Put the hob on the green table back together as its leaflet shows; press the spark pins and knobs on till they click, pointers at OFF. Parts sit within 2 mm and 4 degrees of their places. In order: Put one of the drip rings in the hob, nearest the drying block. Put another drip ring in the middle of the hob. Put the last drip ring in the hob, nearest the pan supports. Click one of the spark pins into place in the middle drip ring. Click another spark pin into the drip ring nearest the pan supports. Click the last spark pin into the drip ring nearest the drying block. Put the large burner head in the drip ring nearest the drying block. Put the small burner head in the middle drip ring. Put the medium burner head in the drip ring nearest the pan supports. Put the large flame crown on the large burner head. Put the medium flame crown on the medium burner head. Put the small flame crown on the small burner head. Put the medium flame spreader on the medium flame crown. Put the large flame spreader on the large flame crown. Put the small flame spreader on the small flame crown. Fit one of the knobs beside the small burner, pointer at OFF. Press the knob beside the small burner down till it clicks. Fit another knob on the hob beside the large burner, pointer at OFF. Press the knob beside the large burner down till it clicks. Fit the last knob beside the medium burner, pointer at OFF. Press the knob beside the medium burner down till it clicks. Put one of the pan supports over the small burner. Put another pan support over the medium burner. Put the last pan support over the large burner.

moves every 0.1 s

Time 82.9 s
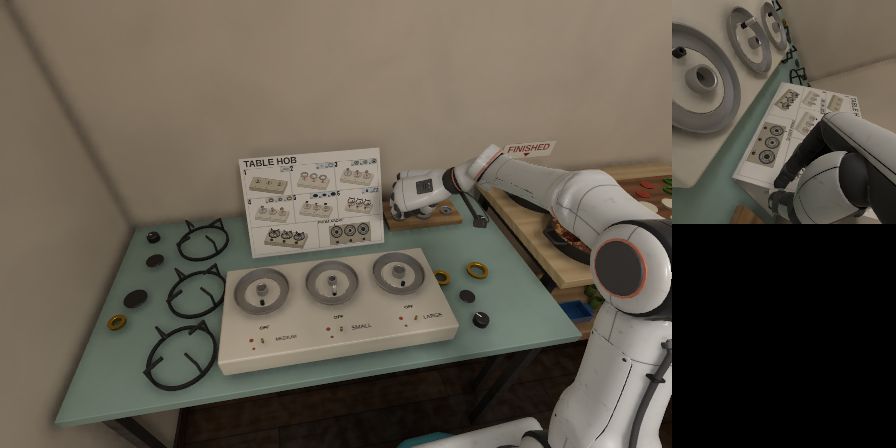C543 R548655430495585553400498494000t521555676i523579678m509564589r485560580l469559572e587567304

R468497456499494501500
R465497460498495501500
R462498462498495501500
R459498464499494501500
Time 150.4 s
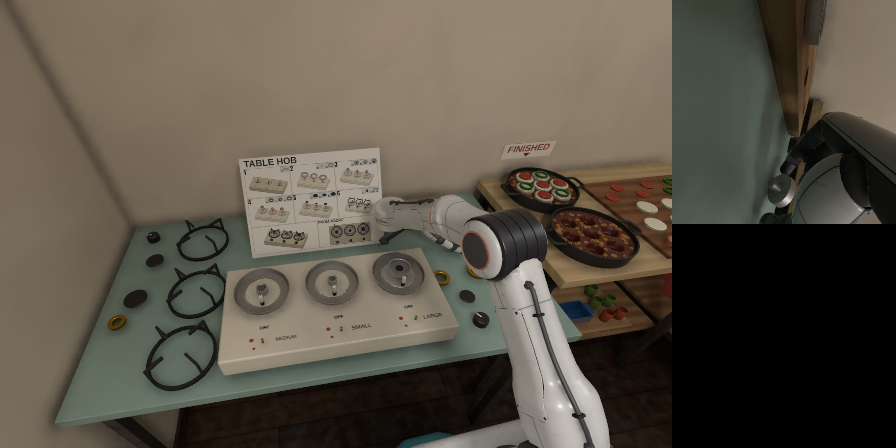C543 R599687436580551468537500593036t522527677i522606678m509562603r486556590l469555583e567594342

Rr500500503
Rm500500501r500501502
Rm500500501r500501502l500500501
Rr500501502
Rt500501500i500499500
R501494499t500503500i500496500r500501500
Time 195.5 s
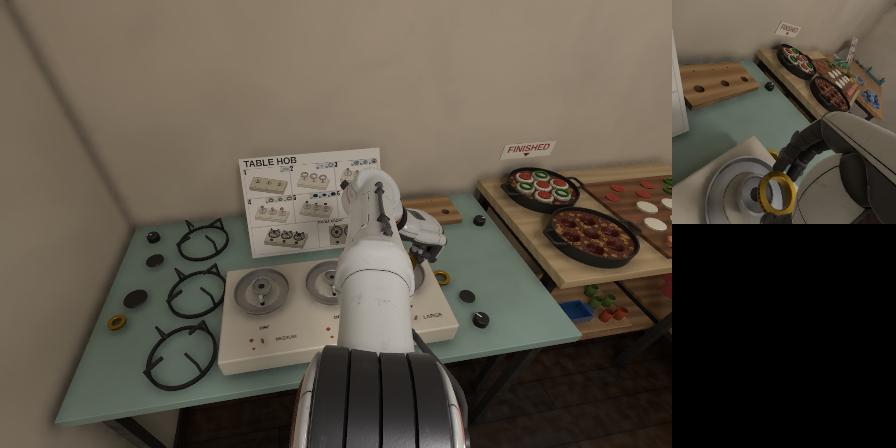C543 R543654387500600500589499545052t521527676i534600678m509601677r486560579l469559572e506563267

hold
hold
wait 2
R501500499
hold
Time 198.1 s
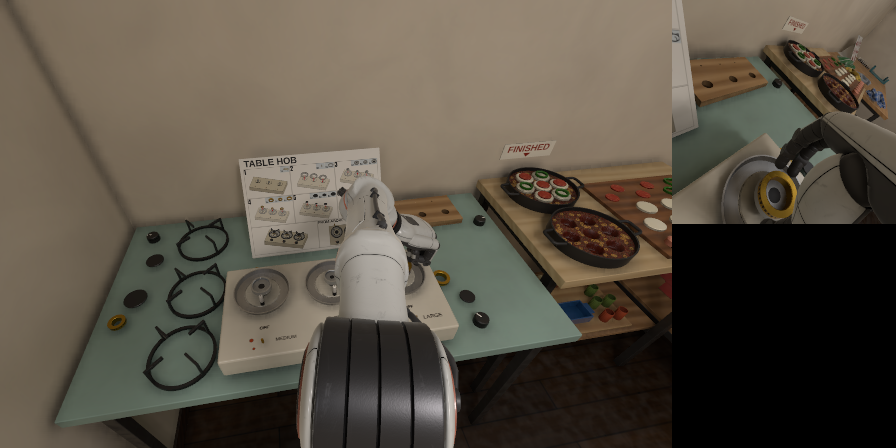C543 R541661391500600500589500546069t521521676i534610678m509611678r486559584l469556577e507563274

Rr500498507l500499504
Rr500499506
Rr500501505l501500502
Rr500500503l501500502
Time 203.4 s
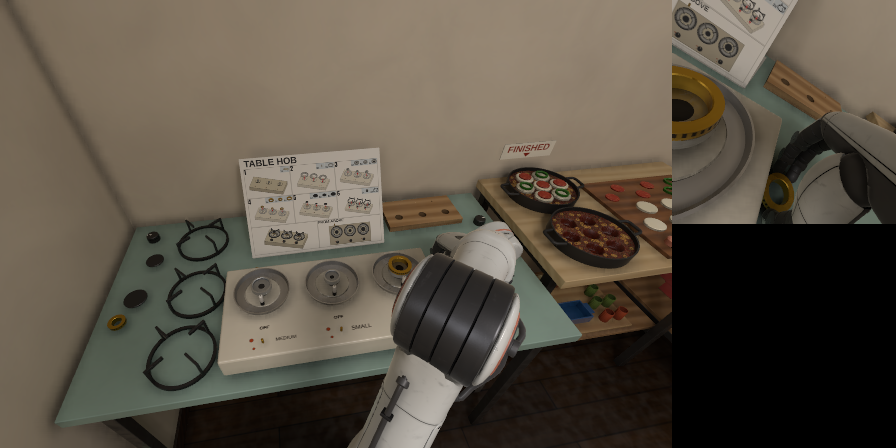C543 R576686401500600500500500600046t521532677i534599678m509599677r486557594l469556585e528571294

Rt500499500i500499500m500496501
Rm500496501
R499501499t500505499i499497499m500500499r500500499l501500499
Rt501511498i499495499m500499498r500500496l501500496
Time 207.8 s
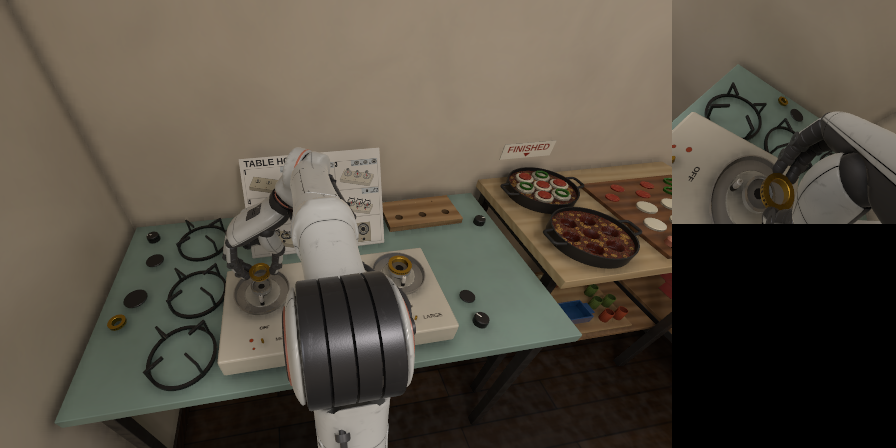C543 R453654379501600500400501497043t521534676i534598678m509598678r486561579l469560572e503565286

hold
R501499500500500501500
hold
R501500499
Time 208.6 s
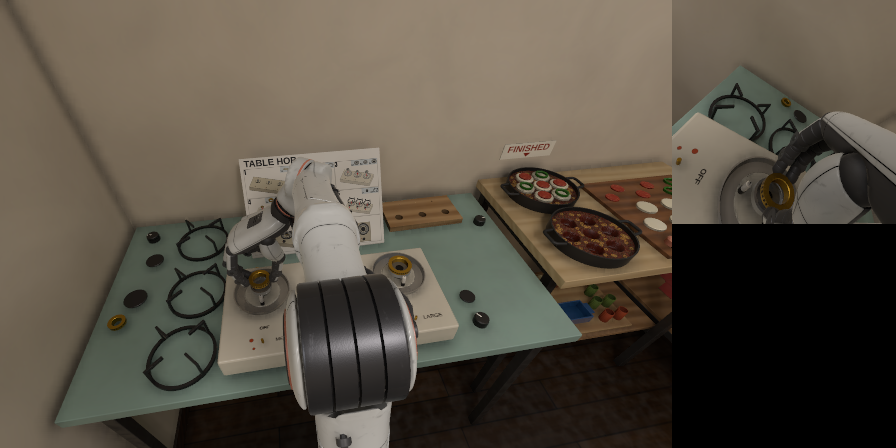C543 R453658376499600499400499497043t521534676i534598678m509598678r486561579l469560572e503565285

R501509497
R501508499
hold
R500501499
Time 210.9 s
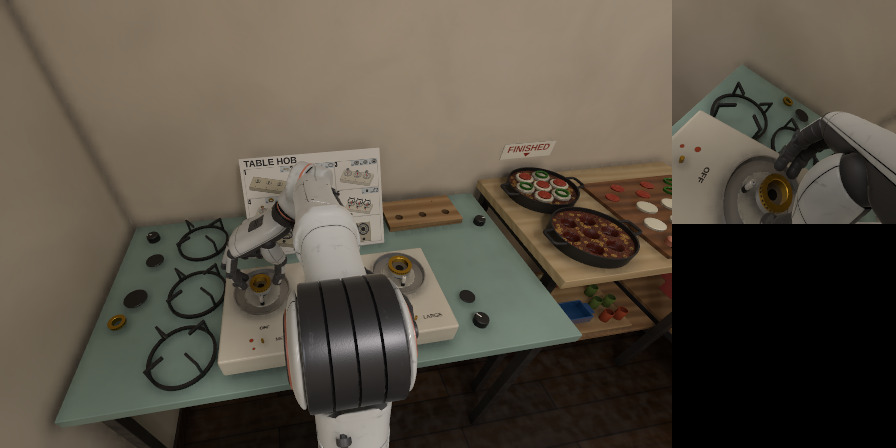C543 R454658376499600499400499497055t521529677i534605678m509606678r486557593l470556584e503565285

R497470499500501500500t500499500m500499500
R485471497500504500500i500501500l500500501
R466481495500507500500
R451491493500510500500
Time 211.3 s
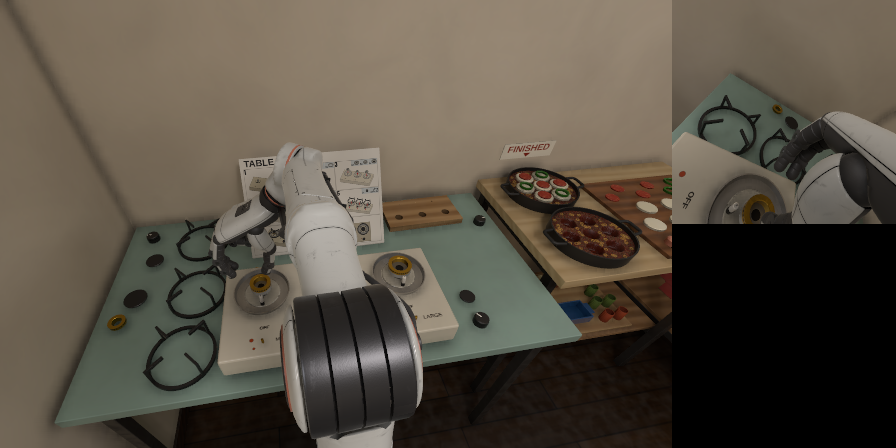C543 R446648375499600499400499503055t521528677i533605678m509605678r486557593l470556585e502564281

R446497492500512500500
R446500491501513501500
R445502491501514501500
R445502492501514501500
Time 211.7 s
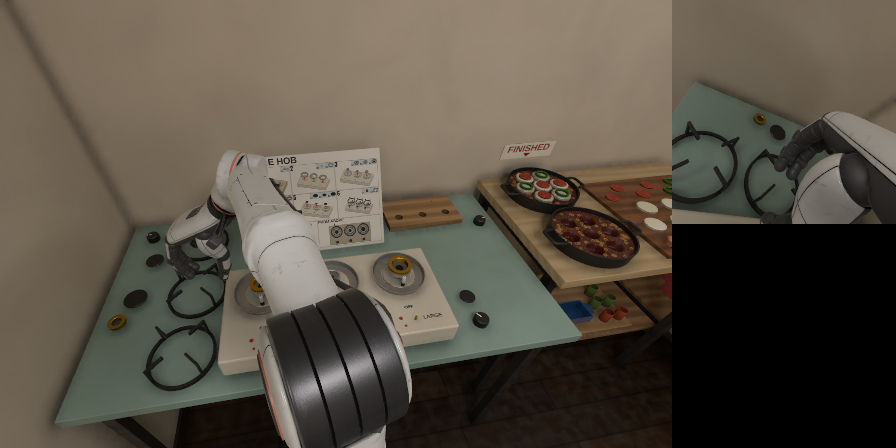C543 R423648372501600498403501522055t521528677i533605678m509605678r486557593l470556585e499564279

R444503492501514502500
R445505492502515502500
R446506492502515502500
R446508492502515502500
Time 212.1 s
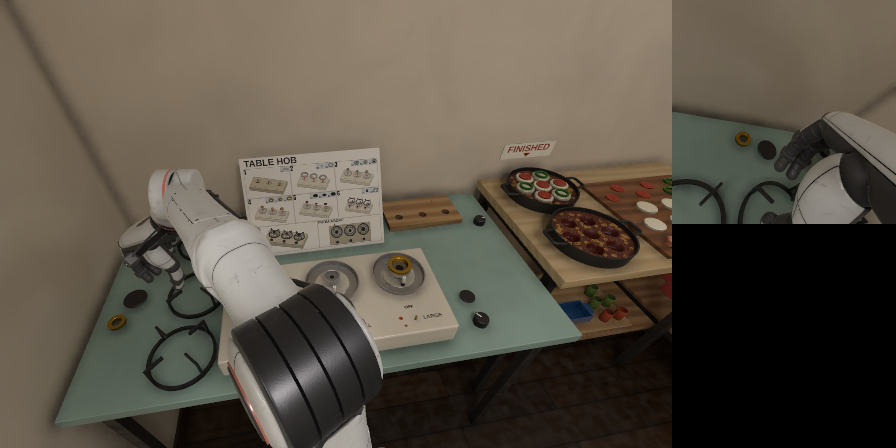C543 R398650369500600498410501543055t521528677i533605678m509605678r486557593l470556585e493565281

R446510492502515501500
R446514492501514501500
R448518493501514501500
R453524494502513501500
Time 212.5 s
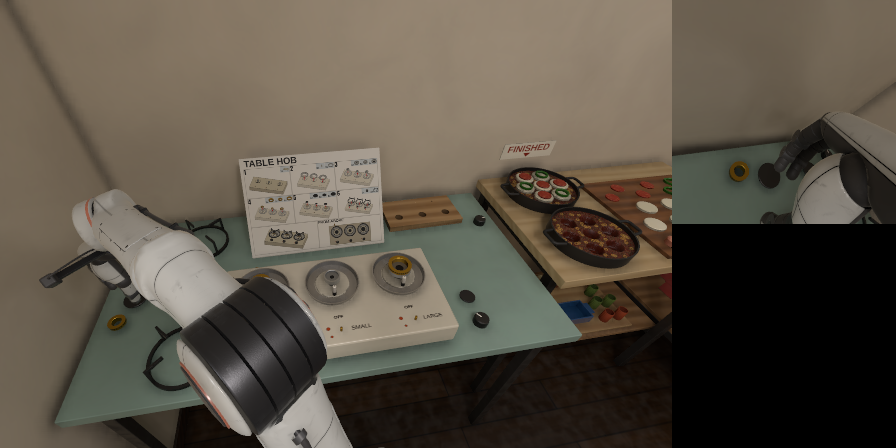C543 R375656366501600498422502562055t521528677i533605678m509605678r486557593l470556585e481569285

R460531494502512502500
R470535495501511502500
R481536497501509501500
R491530498501506501500
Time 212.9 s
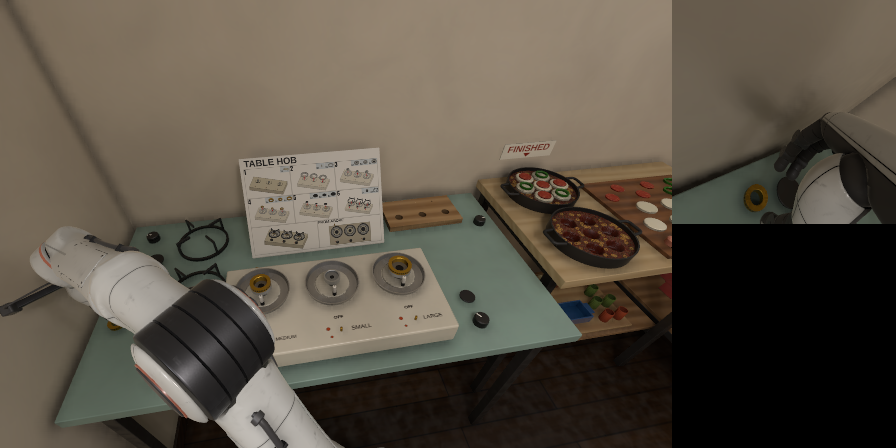C543 R361670364500600499433501574055t521528677i533605678m509605678r486557593l470556585e470574289

R497523499501504501500
R500514499
R501506499
hold
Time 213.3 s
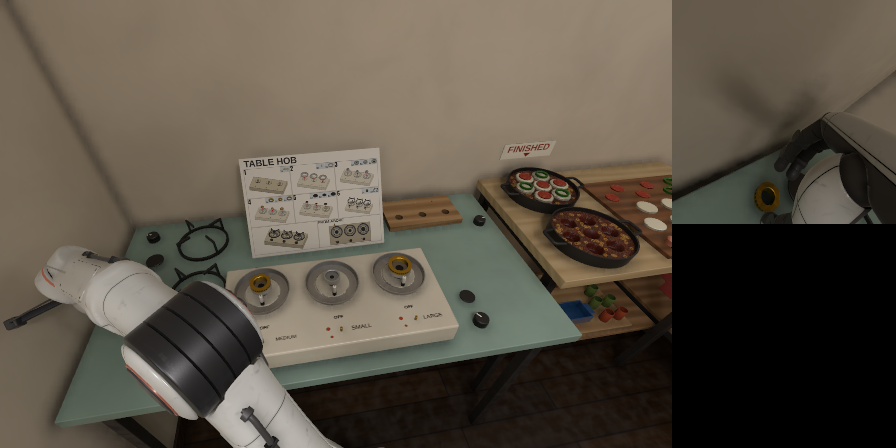C543 R360678364500600500435500576055t521528677i533605678m509605678r486557593l470556585e467576290

R501499500
hold
R501499500500501500500
R501499500
R501504500
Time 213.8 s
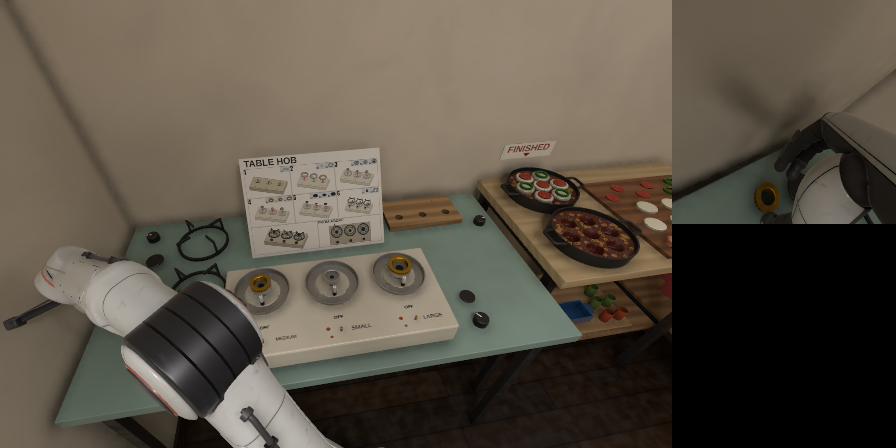C543 R360678364500600500436500577055t521528677i533605678m509605678r486557593l470556585e467576290

R501510500
R501515500
R501516500
R501514500
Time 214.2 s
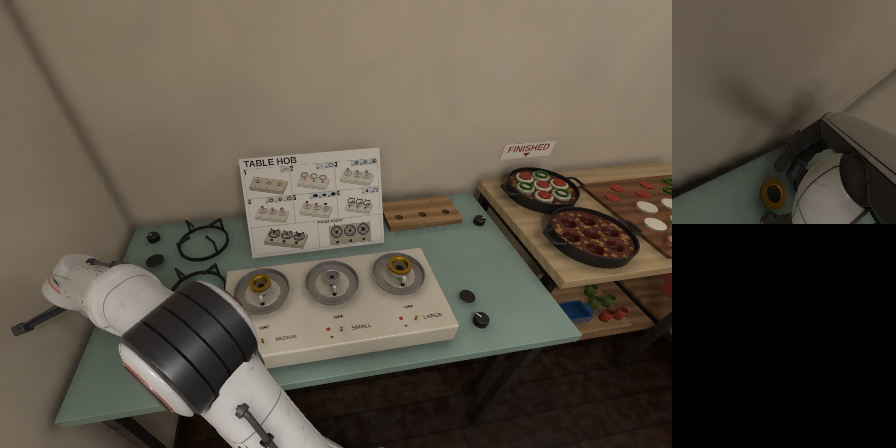C543 R360684364500600500436500577055t521528677i533605678m509605678r486557593l470556585e465577291

R501510500
R501505499
hold
hold
Rt500503500i500497500m500498500
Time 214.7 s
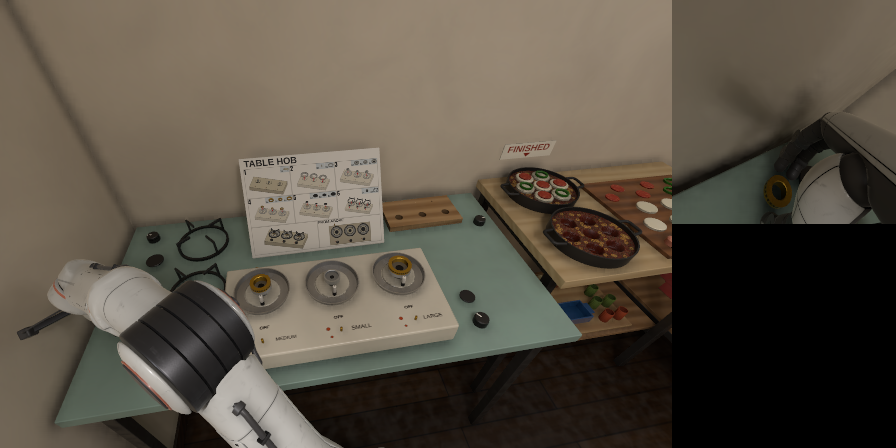C543 R360686364500600500436500577055t521528676i533605678m509605678r486557593l470556585e464578292

R501501500t500505500i500495500m500496500
Rm500496500
Rt500505500i500495500m500496500
Rt500505500i500495500m500496500
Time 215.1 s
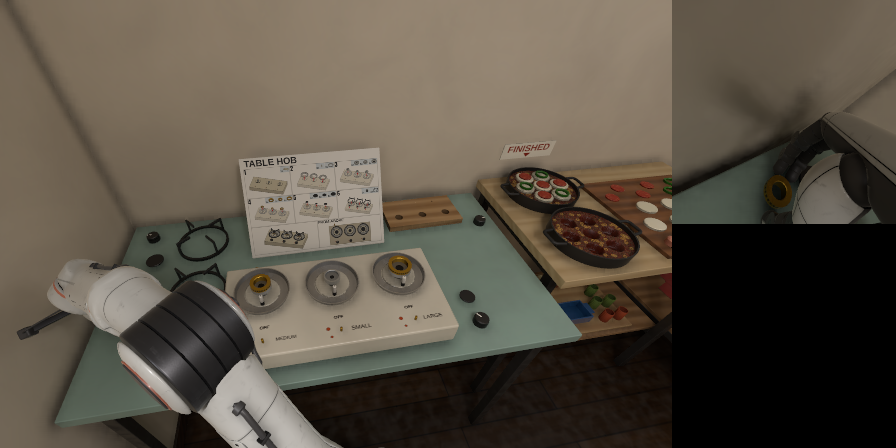C543 R360686364500600499436500577048t521530677i533599678m509600678r486557593l470556585e464578292

Rt500505500i500495500m500496500
Rt500506500i500495500m500496500
Rt500506500i500495500m500496501
Rt500507499i500495500m500496500
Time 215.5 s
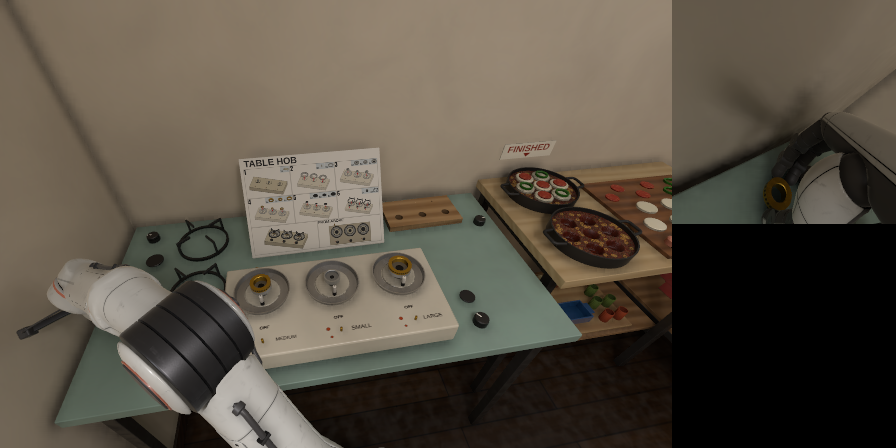C543 R360686364500600499436501577039t521533677i533593678m509595678r486557593l470556585e464578292

Rt500508499i500498500m500495500
Rt501503500i500500499m500495500
Rm500499500
Rt501507498i500496499m500499499r500500499l500500499
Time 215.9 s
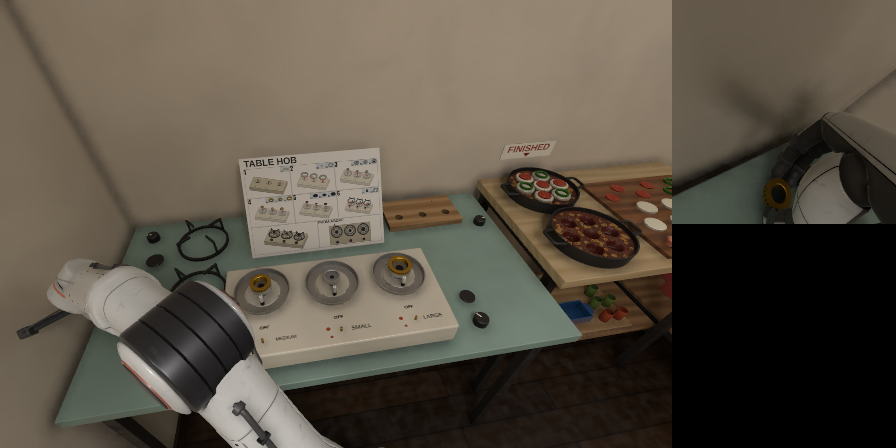C543 R360686364500600499436500577036t521534677i534592678m509591678r486557593l470556585e464578292

Rt501512497i499493499m500497498r500500496l500500496
Rt501516497i499492499m500495498l501500496
Rt501515497r500500496l501501496
Rr500500496l501501496
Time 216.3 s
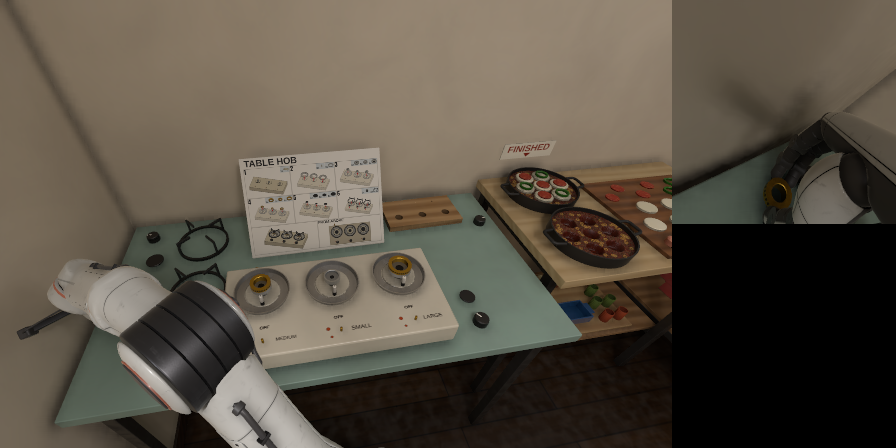C543 R360686364500600499436500577034t521536677i534591678m509591678r486557589l470556580e464578292

R501500500r499500496
R501494500r499501496l500501497
R502486500501499500500r500501496l500501497
R503474500501498500500
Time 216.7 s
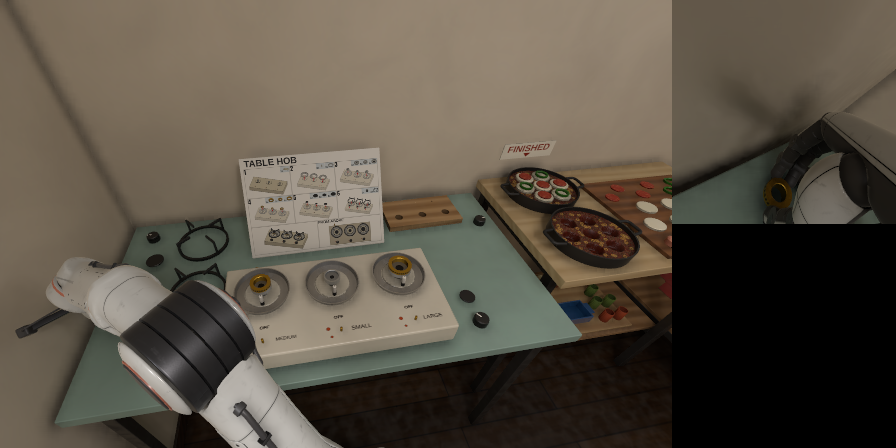C543 R360684365500600500436500576034t521536677i534591678m509591678r486558584l470558576e465577291

R505465500500497500500m500495498r500501497l500501497
R512459501500495500500
R520457502500494500500i499492498r499502498l500501498
R531458504500494500500
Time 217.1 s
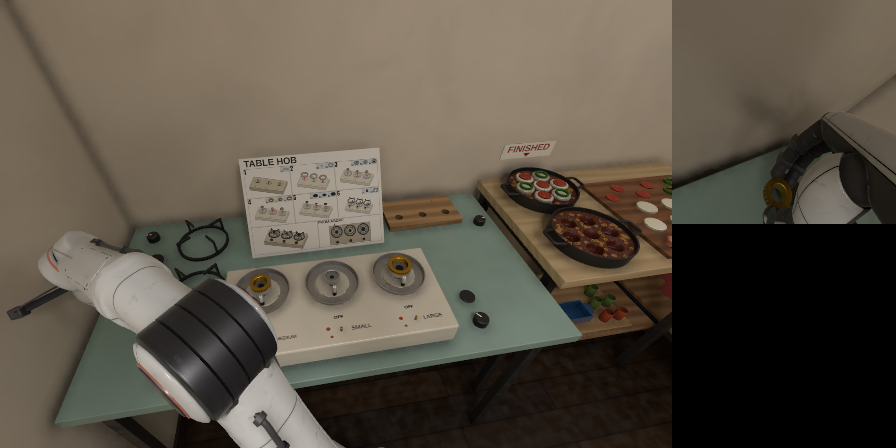C543 R365668365500600501431499572034t521536677i534591678m509591678r486559581l469559573e473572288

R539463506499493500500
R546471507499492500500r500502499
R550477508499492499500
R552483508499492499500
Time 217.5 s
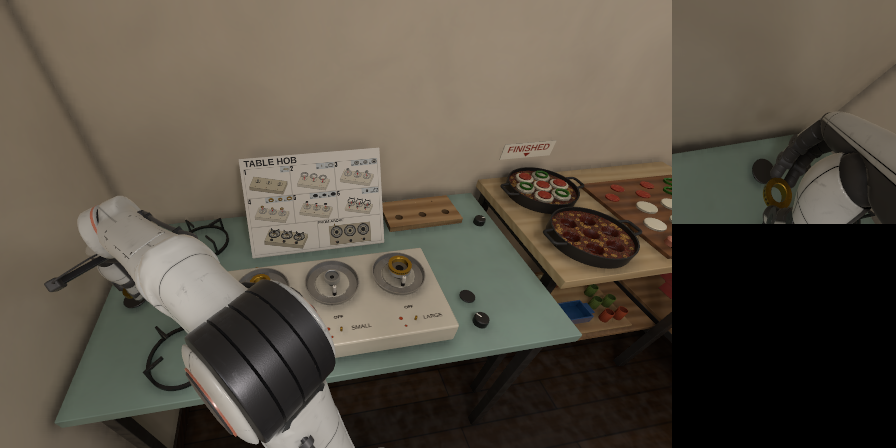C543 R383655368499600501423499564034t521536677i534591678m509591678r486561580l469559572e486567282

R553486508500492499500
R554489508500491499500
R555492508499491499500
R555494509499491499500
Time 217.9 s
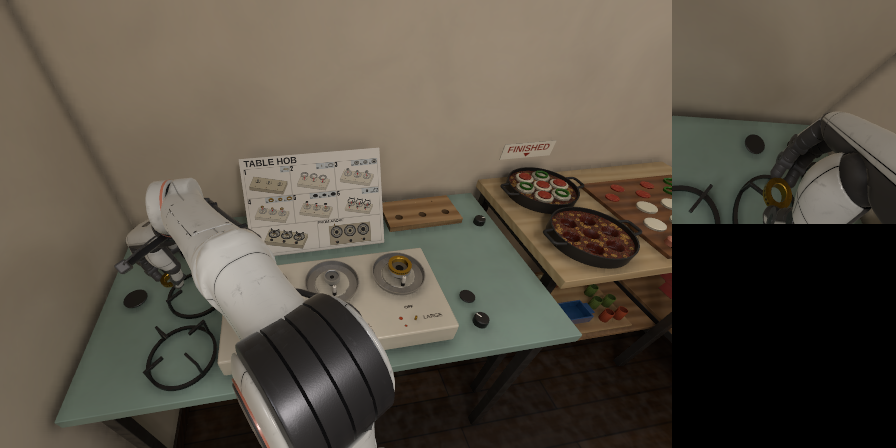C543 R406650372499600501415499553034t521536677i534591678m509591678r486561580l469559572e497564277

R555495509499491499500
R556496509499491499500
R555497508499491499500
R555498508499491499500
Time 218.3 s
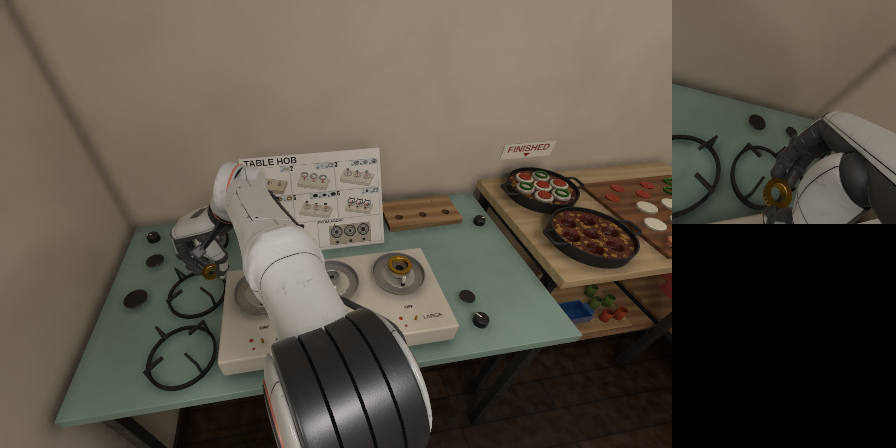C543 R429648376499600501409498541034t521536677i534591678m509591678r486561580l469559572e502563273

R555498509499492499500
R555499509499492498500
R555500509499491498500
R555500508499492498500
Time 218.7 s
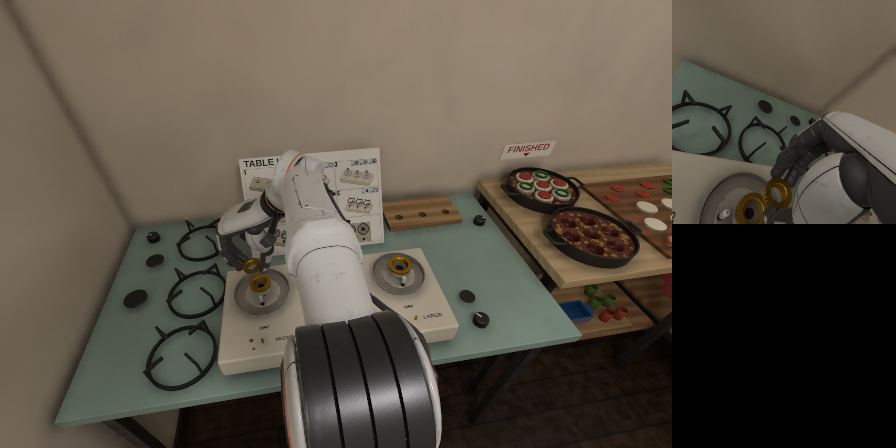C543 R452648380499600502404498528034t521536677i534591678m509591678r486561580l469559572e504563275

R555501508499492499500
R555502508499492499500
R554503509498493498500
R552504509498493498500
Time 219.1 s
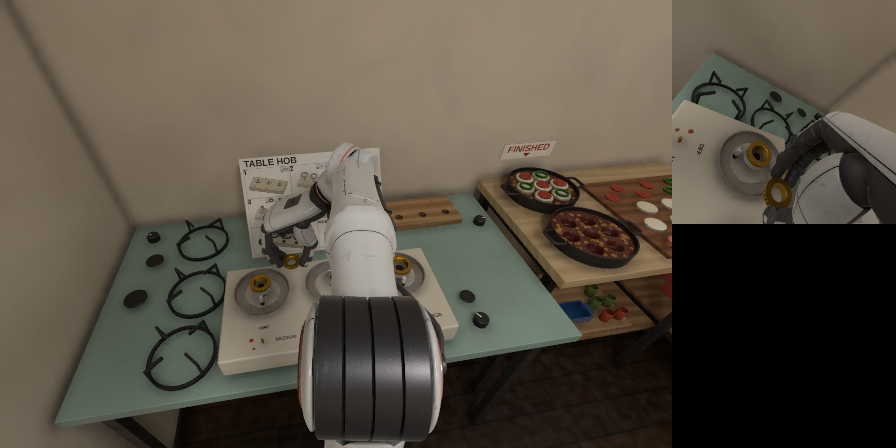C543 R475648383498600502401498517034t521536677i534591678m509591678r486561580l469559572e507564281

R550505508499494498500
R544506506499495498500
R535507504499496499500
R525509503499497499500
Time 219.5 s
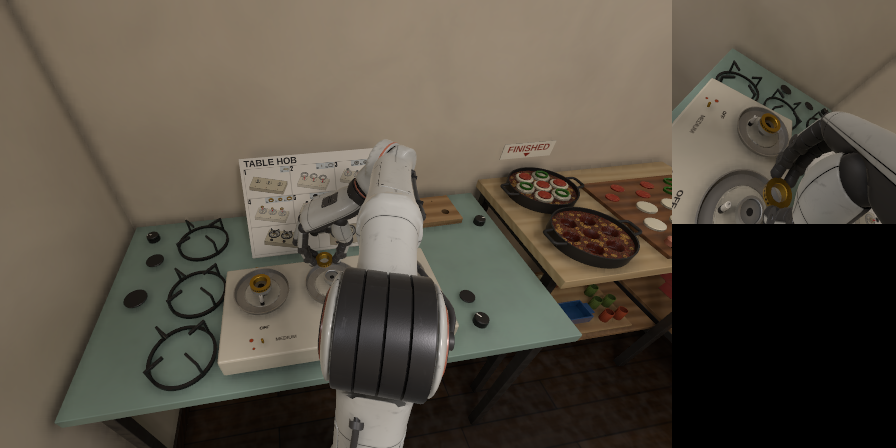C543 R494651386498600501400498509034t521536677i534591678m509591678r486561580l469559572e511566288

R516510502
R508506501499499499500
hold
R500499499500500499500
